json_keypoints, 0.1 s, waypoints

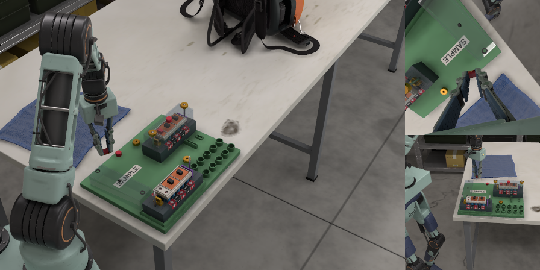R 305 380 966, 1 0 -100, -100 8 -1, 16. Base. Camera -101 -791 2066, 40 64 -66, 84 -54 0
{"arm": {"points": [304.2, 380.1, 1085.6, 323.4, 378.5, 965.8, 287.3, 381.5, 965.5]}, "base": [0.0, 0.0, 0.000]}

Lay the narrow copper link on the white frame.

{"arm": {"points": [328.6, 301.2, 1106.5, 342.0, 294.3, 986.6, 315.5, 307.3, 986.5]}, "base": [0.3, 0.0, 0.000]}
